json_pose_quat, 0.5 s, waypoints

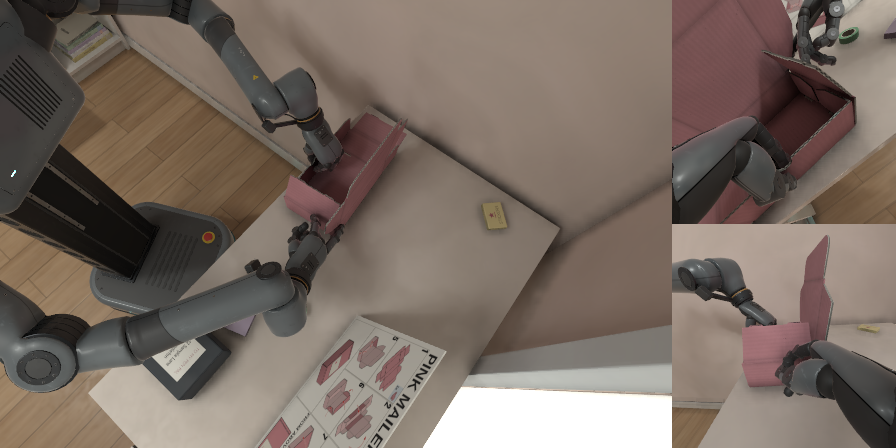R 571 14 66, -49 46 -74, 60 79 10, 0, tips 35 77 94, 29 107 122, 6 58 124, -22 144 97. L 569 221 37, -14 5 -99, -88 46 15, 0, tips 16 -29 123, 23 -44 122, 6 -42 122, -13 -48 121. Base. Camera 724 -257 878, -8 37 -92, 97 25 1
{"right": {"position": [0.571, 0.014, 0.066], "rotation": [0.327, -0.281, -0.888, -0.158], "gripper": 0.000, "thumb": [0.035, 0.077, 0.094], "index": [0.029, 0.107, 0.122], "middle": [0.006, 0.058, 0.124], "ring": [-0.022, 0.144, 0.097]}, "left": {"position": [0.569, 0.221, 0.037], "rotation": [0.045, 0.519, -0.852, -0.058], "gripper": 0.000, "thumb": [0.016, -0.029, 0.123], "index": [0.023, -0.044, 0.122], "middle": [0.006, -0.042, 0.122], "ring": [-0.013, -0.048, 0.121]}, "base": [0.000, 0.000, 0.000]}

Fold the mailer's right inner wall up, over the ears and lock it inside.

{"right": {"position": [0.563, 0.037, 0.075], "rotation": [0.305, -0.373, -0.855, -0.192], "thumb": [0.035, 0.078, 0.095], "index": [0.029, 0.109, 0.121], "middle": [0.006, 0.057, 0.124], "ring": [-0.022, 0.142, 0.100]}, "left": {"position": [0.567, 0.222, 0.031], "rotation": [0.047, 0.518, -0.852, -0.060], "gripper": 0.001, "thumb": [0.019, -0.057, 0.112], "index": [0.022, -0.030, 0.114], "middle": [0.006, -0.040, 0.121]}}
